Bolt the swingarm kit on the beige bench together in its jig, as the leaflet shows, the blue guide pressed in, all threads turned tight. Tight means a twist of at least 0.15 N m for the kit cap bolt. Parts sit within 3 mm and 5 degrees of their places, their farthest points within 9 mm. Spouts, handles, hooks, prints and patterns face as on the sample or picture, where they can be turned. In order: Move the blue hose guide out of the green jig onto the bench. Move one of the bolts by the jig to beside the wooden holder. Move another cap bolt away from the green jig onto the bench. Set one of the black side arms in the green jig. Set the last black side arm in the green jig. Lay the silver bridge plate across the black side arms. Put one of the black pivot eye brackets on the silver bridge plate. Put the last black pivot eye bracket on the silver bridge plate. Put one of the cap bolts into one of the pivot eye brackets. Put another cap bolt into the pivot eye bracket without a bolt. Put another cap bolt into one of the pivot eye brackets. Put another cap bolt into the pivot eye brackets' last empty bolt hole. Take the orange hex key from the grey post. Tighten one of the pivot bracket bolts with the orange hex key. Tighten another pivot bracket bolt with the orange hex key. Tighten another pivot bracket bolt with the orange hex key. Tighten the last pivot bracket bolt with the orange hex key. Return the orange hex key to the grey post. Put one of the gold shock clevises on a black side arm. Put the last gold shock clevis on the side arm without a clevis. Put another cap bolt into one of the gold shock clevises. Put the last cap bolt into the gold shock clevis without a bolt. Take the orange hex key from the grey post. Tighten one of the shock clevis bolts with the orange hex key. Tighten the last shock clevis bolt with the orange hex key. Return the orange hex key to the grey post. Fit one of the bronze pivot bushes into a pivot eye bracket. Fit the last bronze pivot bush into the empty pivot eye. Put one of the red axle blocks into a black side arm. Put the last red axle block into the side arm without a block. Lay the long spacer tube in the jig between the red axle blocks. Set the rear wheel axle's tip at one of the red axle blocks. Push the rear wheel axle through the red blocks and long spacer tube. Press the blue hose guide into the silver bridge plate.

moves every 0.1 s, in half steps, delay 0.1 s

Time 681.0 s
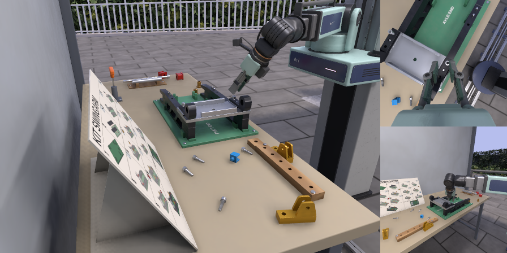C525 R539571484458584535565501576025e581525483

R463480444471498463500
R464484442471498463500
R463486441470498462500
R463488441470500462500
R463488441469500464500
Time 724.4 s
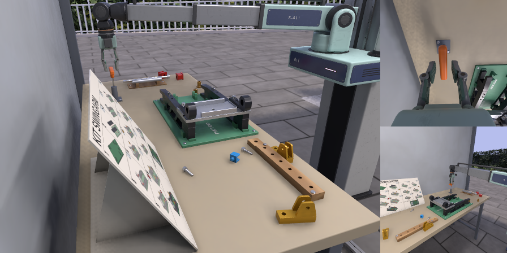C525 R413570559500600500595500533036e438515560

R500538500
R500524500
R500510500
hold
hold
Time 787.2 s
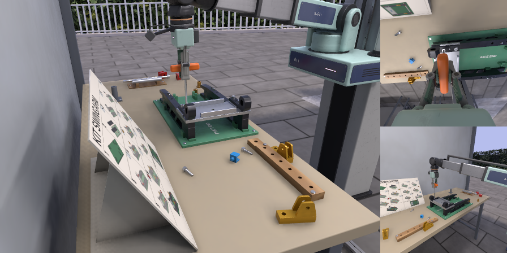C525 R496554463502600501464500593016e516500476

R506500497500366500500
R506500497500366500500
R504500499500366500500
R504500499500366500500
R504500501500364500500
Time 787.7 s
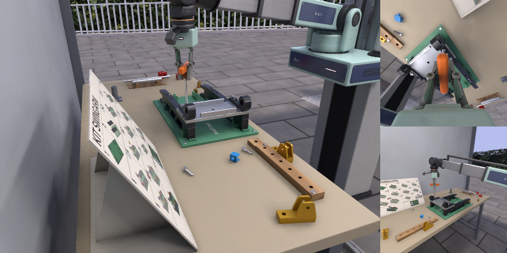C525 R497554462501600502402500520016e517501475

R504502501499364501500
R503502503499366501500
R503500503499366501500
R503500503500366500500
R503500503500372500500
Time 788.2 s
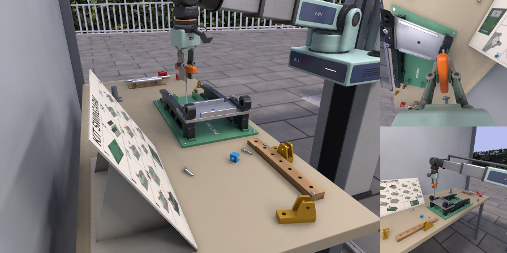C525 R498554462498600501431500428016e519501475

R501502504500410500500
R501504501
R500508500500496500500
R500508497500524500500
R500506497500564500500
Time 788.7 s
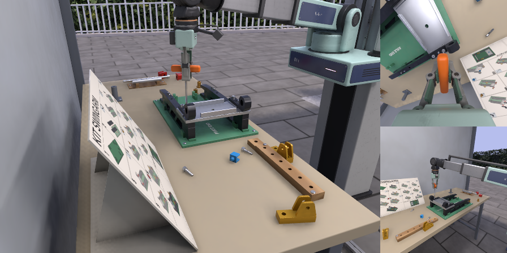C525 R498554463498600500483500402016e520501476

R499502496500598500500
R497502497500624500500
R497502497500632500500
R496502499500634500500
R496502499500634500500
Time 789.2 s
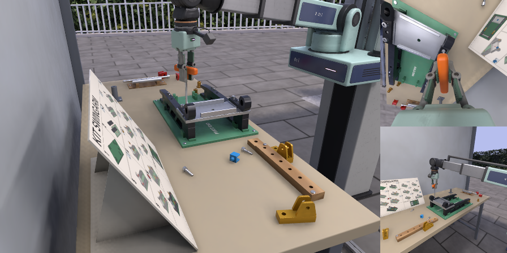C525 R498555462498600502424500435016e519502475

R496502499500636500500
R494502500500636500500
R496502501500636500500
R496502501500634500500
R496502501500634500500
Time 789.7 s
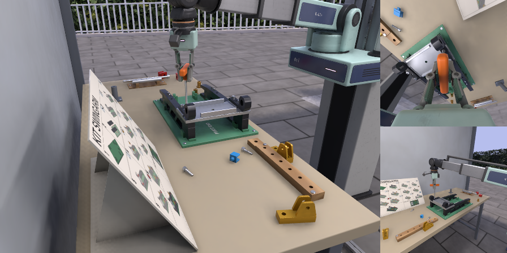C525 R497555462500600502405500530016e517502474

R497502503500634500500
R496502504500634500500
R499502504500634500500
R499502504500634500500
R500502506500636500500
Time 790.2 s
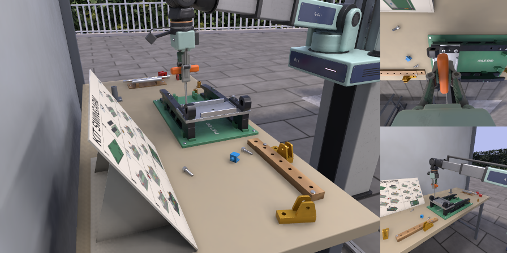C525 R496555463502600501474500596016e516502476

R501502504500636500500
R501502504500634500500
R503502503500634500500
R503502503500634500500
R504502501499636499500
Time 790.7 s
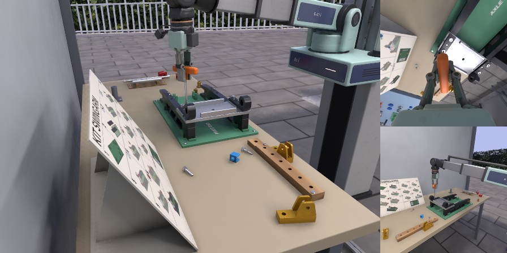C525 R496555464502600499568500574016e516502477

R504502501499634499500
R506502500500634500500
R506502500500634500500
R504502499500636500500
R504502499499628499500
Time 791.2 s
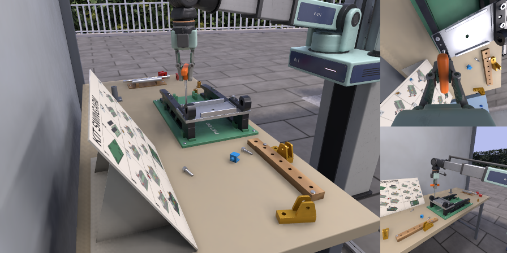C525 R497555464500600498598500482016e518502478

R503502497500590500500
R501502499500546500500
R501502499
hold
hold
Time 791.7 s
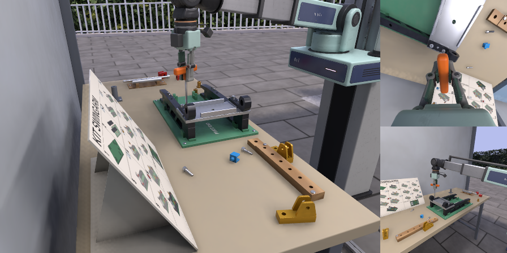C525 R498555464499600498571500430016e519502478

R500500500500488500500
R500500500500480500500
R500494500500480500500
R500488500500480500500
R499486501500450500500
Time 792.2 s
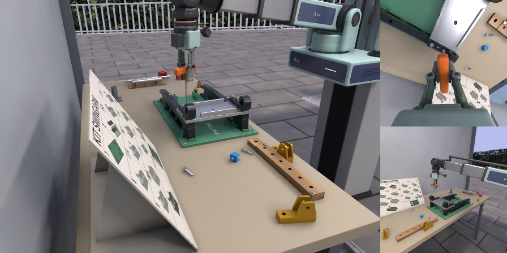C525 R498555464499600498576500436016e519502478

R496490501500410500500
R496496501500380500500
R494500500500370500500
R496500499500368500500
R496502499500366500500
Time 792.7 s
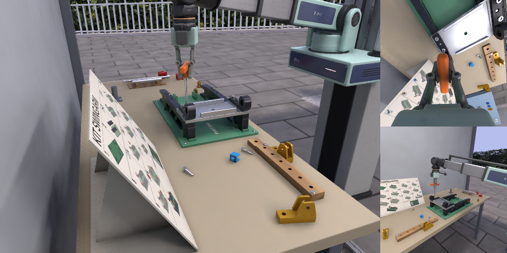C525 R497553464500600498600500493016e518500478

R496500499500366500500
R496500499500366500500
R497500497500366500500
R497502497500366500500
R499502496500364500500
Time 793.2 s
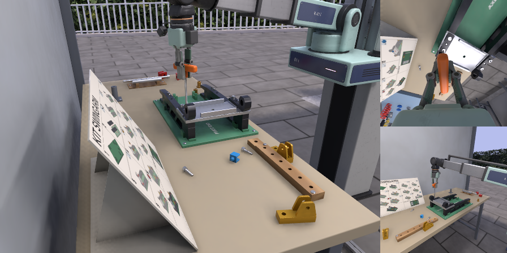C525 R496553464502600499560500580016e516500478

R499500496500364500500
R500500494500366500500
R501500496500366500500
R503500494500366500500
R504500496500366500500
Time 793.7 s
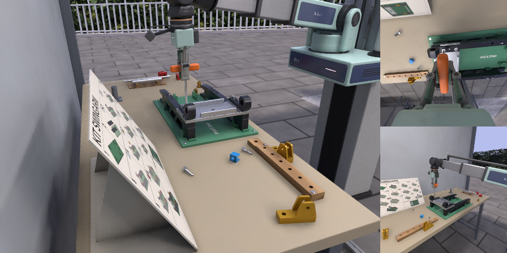C525 R496554463502600501464500593016e516501476

R504500496500366500500
R504500499500366500500
R504500499500364500500
R506500500500364500500
R506500500499366501500
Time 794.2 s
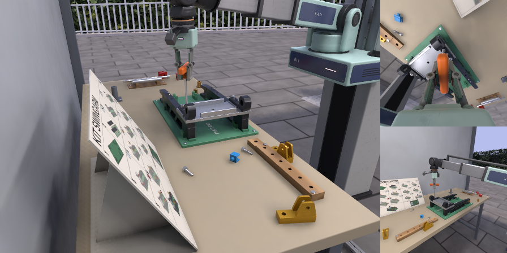C525 R497554462501600502402500520016e517501474

R504500501499366501500
R503500503499366501500
R503502503500366500500
R503502506501366501500
R503502506501372501500
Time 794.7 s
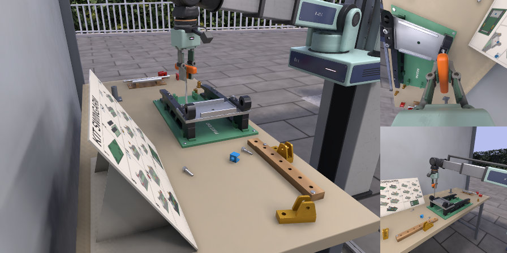C525 R498554462498600501431499428016e519501475

R501504504500410500500
hold
R499506499500496500500
R500506497500524500500
R500506497500562500500
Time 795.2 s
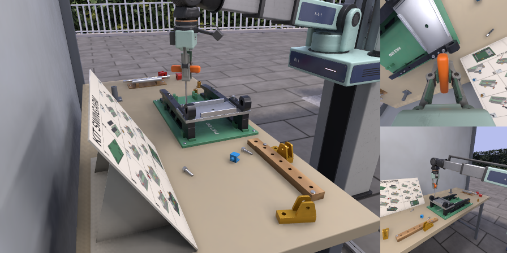C525 R498555463498600500483499402016e520502477

R499502496500598500500
R499502496500624500500
R496502496500632500500
R496502499500634500500
R496502499500634500500
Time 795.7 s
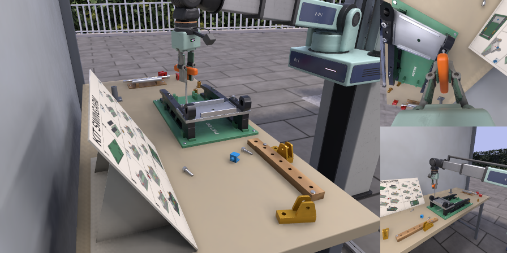C525 R498555462498600502424500435016e519502475

R496502499500634500500
R494502500500636500500
R496502501500636500500
R496502501500636500500
R497502503500634500500
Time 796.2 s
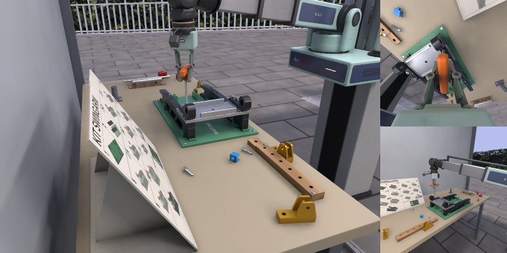C525 R497555462500600502405500530016e517502474

R497502503500634500500
R497502503500634500500
R499502504500634500500
R499502504500634500500
R500502506500634500500
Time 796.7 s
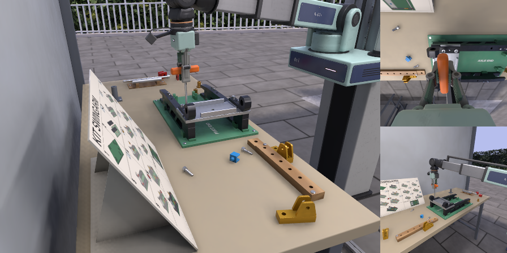C525 R496555463502600501474500597016e516502476

R501502504500634500500
R501502504500636500500
R503502503500636500500
R503502503500636500500
R504502501500634500500
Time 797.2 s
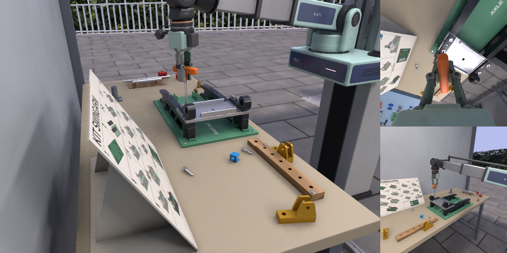C525 R496555464502600499560500580016e516502478

R504502501500634500500
R504502501499634499500
R506502500499634499500
R504502499500634500500
R506502497500628500500
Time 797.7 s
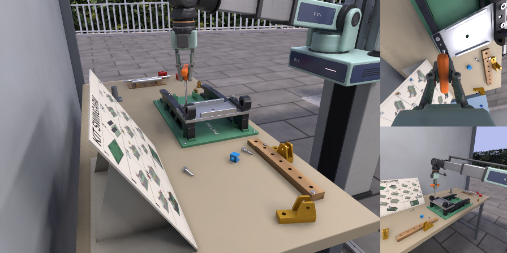C525 R497555464500600498598499482016e518502479

R503502497500590500500
hold
R501502499500514500500
hold
hold
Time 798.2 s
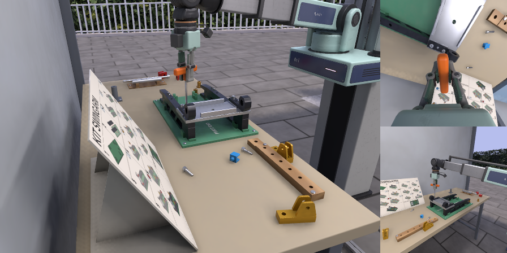C525 R498555464499600498571500430016e519502478

R500500500500488500500
R500500500500478500500
R500494500
R500486500499482499500
R499486501499452499500
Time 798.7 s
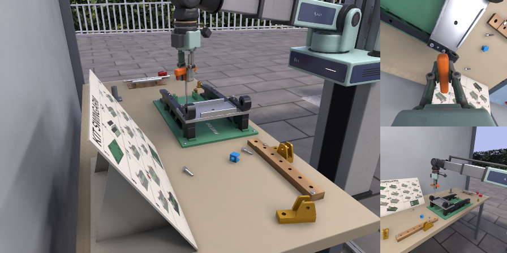C525 R498555464499600498577500436016e519502478

R496490501499410499500
R496498501500380500500
R494500500500368500500
R496500501500366500500
R494500500500366500500
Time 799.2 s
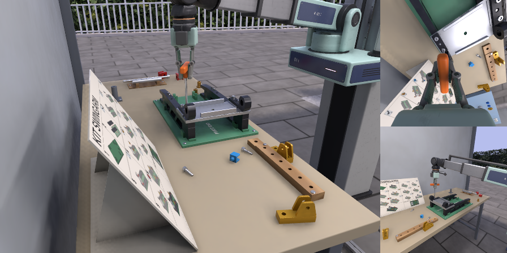C525 R497554464501600498600499493016e518501478

R496502499500366500500
R497502497500366500500
R497502497500366500500
R497500497500366500500
R499500496500366500500
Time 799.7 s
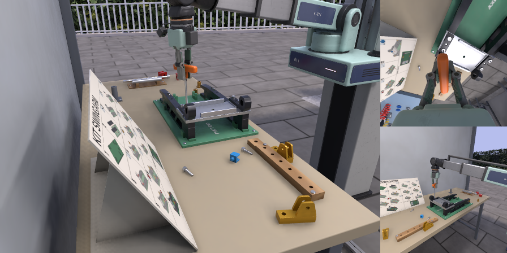C525 R497554464502600499559499580016e516501477

R500500494500366500500
R500500494500366500500
R500500494500364500500
R503500494500364500500
R504500496500366500500
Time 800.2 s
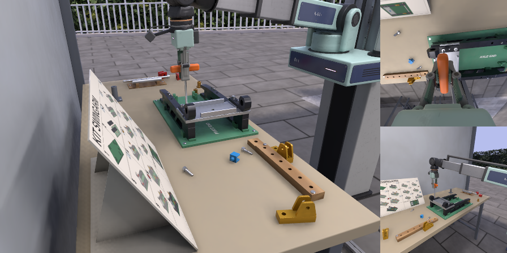C525 R496554463502600501464499593016e516501475

R506500497500366500500
R504500499500366500500
R504500499500366500500
R504500499500366500500
R504500501500366500500
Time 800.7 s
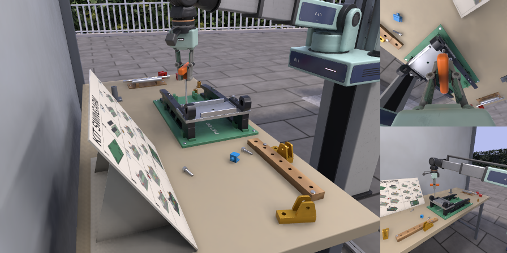C525 R497554462500600502402500519016e518501474

R504500501500364500500
R503500503500364500500
R503502503500366500500
R504502504500366500500
R503502506500374500500
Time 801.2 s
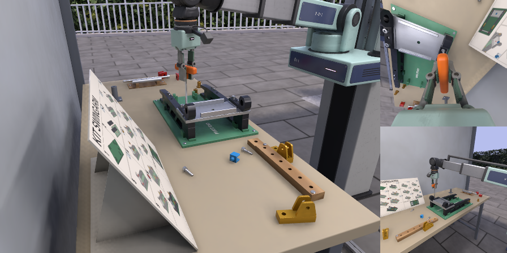C525 R498554462498600501431500427016e519501475

R501502504500410500500
R499504501
R500506500500496500500
R500506497500524500500
R500504497500562500500
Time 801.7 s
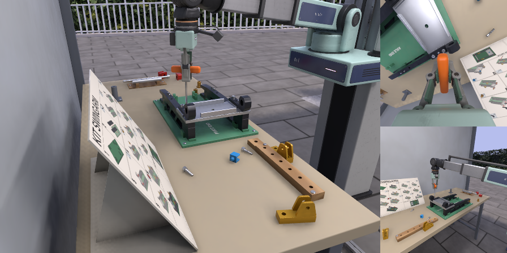C525 R498555463498600500483500402016e520502476

R499502496500596500500
R497502497500620500500
R496502496500628500500
R497502497500630500500
R496502499500630500500
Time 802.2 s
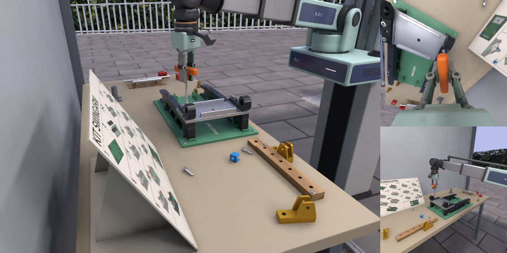C525 R498556462498600502425500434016e519502475

R496502499500630500500
R494502500500630500500
R494502500500630500500
R496502501500630500500
R497502503500630500500
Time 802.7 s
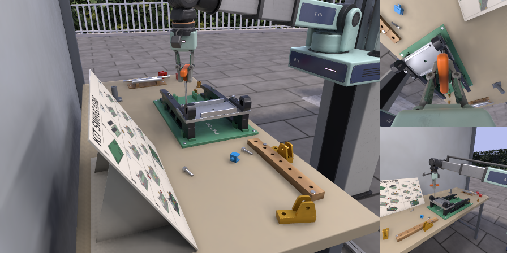C525 R497556462500600502403500525016e517502474

R497502503500630500500
R497502503500630500500
R499502504500630500500
R499502504500630500500
R499502504500630500500
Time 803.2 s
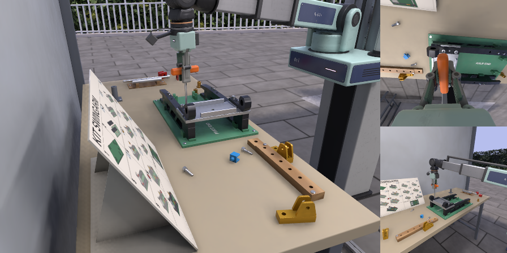C525 R496556463502600501466500594016e516502476

R501502504500630500500
R501502504500630500500
R503502503500632500500
R503502503500632500500
R503502503500632500500
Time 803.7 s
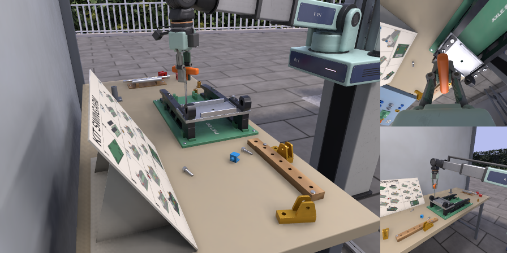C525 R496556464502600499559500581016e516502477

R504502501499630499500
R504502501499632499500
R504502501499626499500
R503502500500592500500
hold
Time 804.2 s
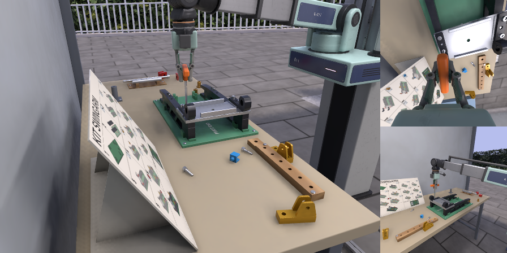C525 R497556464500600498600500500016e518502478

hold
hold
hold
R500502500500492500500
R500502500500480500500
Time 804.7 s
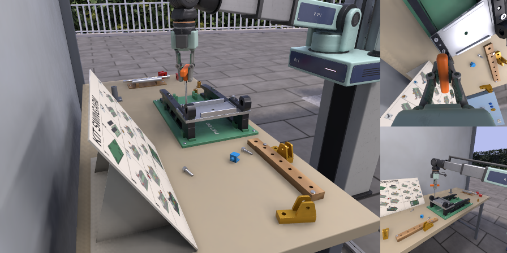C525 R497556464500600498598500481016e518502478

R499502501500478500500
R500500500500484500500
R500496500499490499500
R500492500500494500500
R500484500500494500500
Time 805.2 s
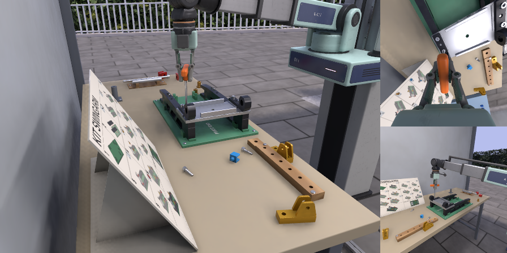C525 R497556464500600498600500492016e518502478

R501478501500492500500
R509474506500488500500
R520472514500484500500
R538474527500476500500
R553476535500466500500
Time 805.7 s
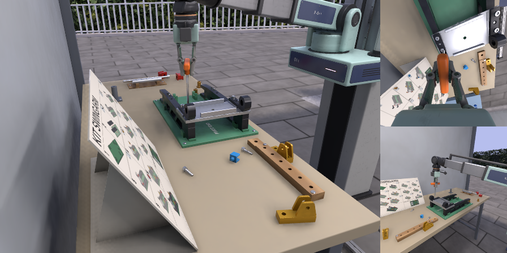C525 R499551465500600498600500500016e519499479

R565484542500458500500
R571488545501454499500
R573494546501454499500
R570496546500454500500
R570498546500454500500
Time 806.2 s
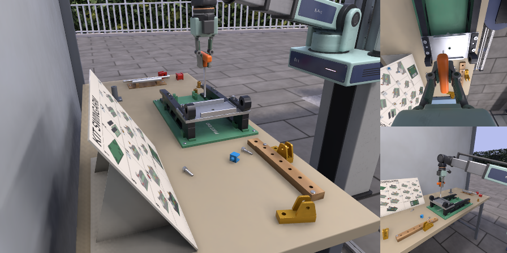C525 R514548474501600498595500531016e532496487

R573500546500454500500
R573504546501454499500
R573506546500454500500
R567510543500456500500
R561512540500460500500
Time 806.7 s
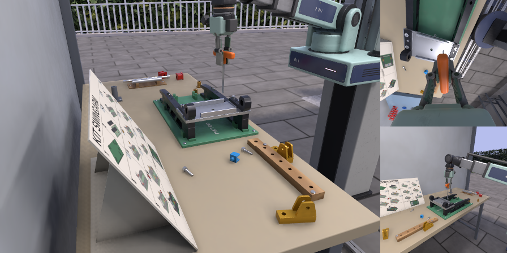C525 R529548484501600498578500562016e547497497

R548514531501468499500
R533514521501472499500
R518510510500446500500
R506506503499412499500
R500502497499384499500
